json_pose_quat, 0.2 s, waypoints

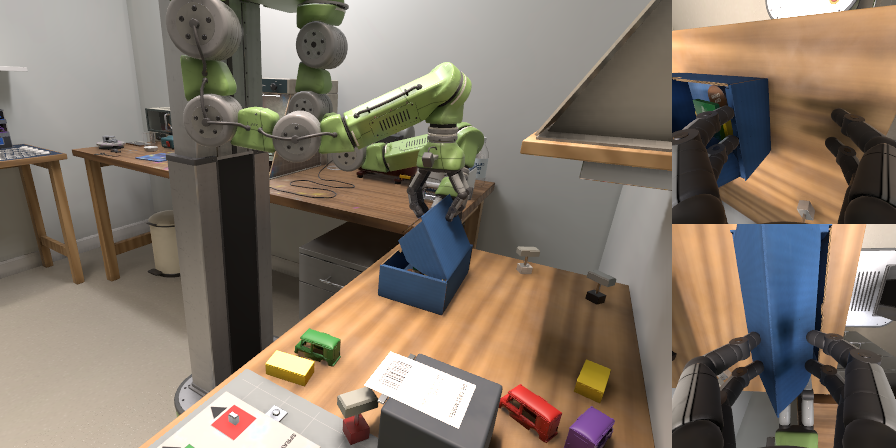R 494 40 940, 5 0 -100, -100 -2 -5, 48, tips 18 -32 146, 18 32 147, -18 32 147, -18 -32 146. L 477 166 836, 1 -42 -91, -1 91 -42, 104, tips 19 58 146, 18 -61 146, -18 -61 146, -18 58 147. Base. Camera 731 -765 1199, -49 80 -34, 85 53 3
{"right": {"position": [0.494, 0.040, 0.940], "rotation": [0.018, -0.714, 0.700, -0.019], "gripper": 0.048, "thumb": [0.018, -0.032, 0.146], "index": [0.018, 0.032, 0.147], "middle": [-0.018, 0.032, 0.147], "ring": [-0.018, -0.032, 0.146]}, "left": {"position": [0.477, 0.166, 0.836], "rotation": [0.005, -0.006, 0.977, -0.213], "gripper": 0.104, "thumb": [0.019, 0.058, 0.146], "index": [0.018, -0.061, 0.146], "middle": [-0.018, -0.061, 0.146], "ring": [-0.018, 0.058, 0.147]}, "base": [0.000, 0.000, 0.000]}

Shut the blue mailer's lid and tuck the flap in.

{"right": {"position": [0.484, 0.040, 0.919], "rotation": [0.028, -0.714, 0.699, -0.027], "gripper": 0.046, "thumb": [0.018, -0.031, 0.146], "index": [0.018, 0.031, 0.146], "middle": [-0.018, 0.031, 0.146], "ring": [-0.018, -0.032, 0.147]}, "left": {"position": [0.476, 0.166, 0.829], "rotation": [0.001, -0.008, 0.980, -0.200], "gripper": 0.088, "index": [0.018, -0.052, 0.148], "middle": [-0.018, -0.053, 0.148]}}
